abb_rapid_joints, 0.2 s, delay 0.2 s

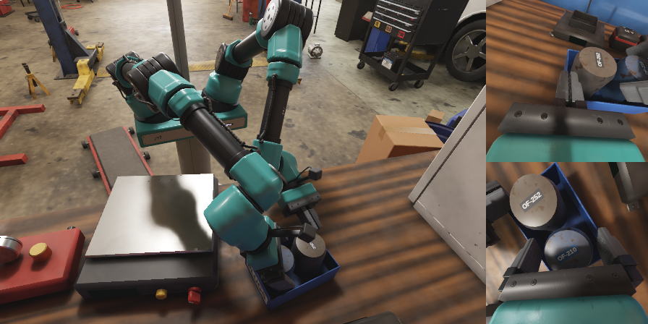R joints -15 71 41 11 54 119, 857 30 901, 20 52 -83, 94 -35 0, 94. L joints -10 55 94 28 -47 145, 802 150 891, 95 7 -30, 8 -100 0, 2. Camera 1082 -161 1431, -69 29 -66, 36 93 3
T_ROB_R: MoveAbsJ [-15.5,71.5,40.7,10.6,53.7,118.7], vmax, fine, tool0;
T_ROB_R: g_MoveTo 94.0;
T_ROB_L: MoveAbsJ [-10.4,55.3,94.4,27.7,-47.3,145.3], vmax, fine, tool0;
T_ROB_L: g_MoveTo 2.2;

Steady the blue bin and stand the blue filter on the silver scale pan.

T_ROB_R: MoveAbsJ [-15.4,71.7,40.2,10.7,54.2,118.2], vmax, fine, tool0;
T_ROB_R: g_MoveTo 58.0;
T_ROB_L: MoveAbsJ [-10.3,55.6,94.2,27.8,-47.3,145.3], vmax, fine, tool0;
T_ROB_L: g_MoveTo 0.0;
